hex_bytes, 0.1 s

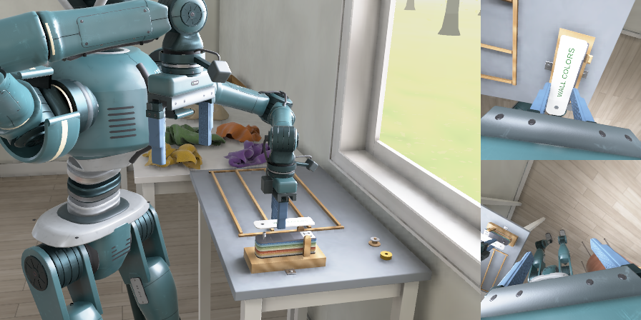R -86 256 796, 0 100 0, -53 0 -85, 110. L 108 557 1160, 0 100 0, 22 0 -98, 39. Base. Camera 668, 1 33 94, 100 -3 0

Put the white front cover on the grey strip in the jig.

80080080080080080000080B83481A800800800B31800800800
